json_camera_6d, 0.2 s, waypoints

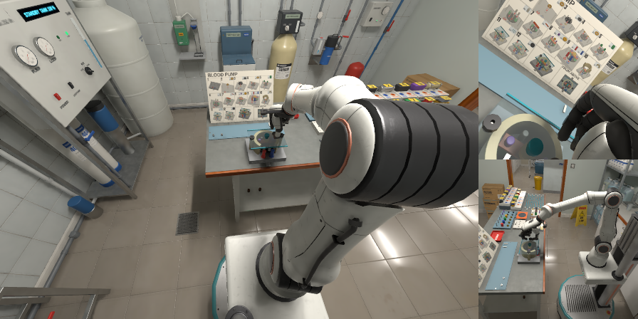R 173 -137 808, 2 64 77, -6 -77 64, 15, tips 24 41 155, 24 93 156, 9 62 105, -14 58 93, -30 56 84. Base. Camera 671, 0 -64 -77
{"arm": {"position": [0.173, -0.137, 0.808], "rotation": [-0.998, 0.060, -0.026, -0.062, -0.767, 0.639], "gripper": 0.015, "thumb": [0.024, 0.041, 0.155], "index": [0.024, 0.093, 0.156], "middle": [0.009, 0.062, 0.105], "ring": [-0.014, 0.058, 0.093], "little": [-0.030, 0.056, 0.084]}, "base": [0.000, 0.000, 0.000]}

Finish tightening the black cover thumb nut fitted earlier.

{"arm": {"position": [0.161, -0.137, 0.808], "rotation": [-0.978, 0.167, -0.126, -0.209, -0.751, 0.626], "gripper": 0.015, "thumb": [0.024, 0.041, 0.155], "index": [0.024, 0.093, 0.156], "middle": [0.009, 0.062, 0.105], "ring": [-0.014, 0.057, 0.094], "little": [-0.030, 0.056, 0.084]}, "base": [0.000, 0.000, 0.000]}
